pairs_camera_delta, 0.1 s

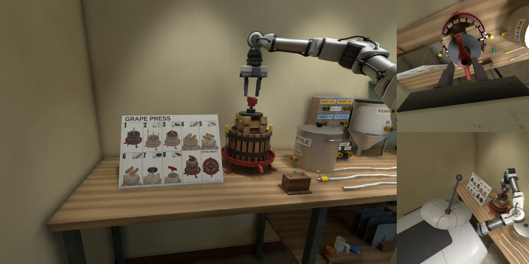R 245 -177 846, -2 96 27, 100 1 4, 42. Base. Camera 407, 1 -97 -26

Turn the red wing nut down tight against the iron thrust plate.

position x=-22 y=-9 z=+10 grip=-40
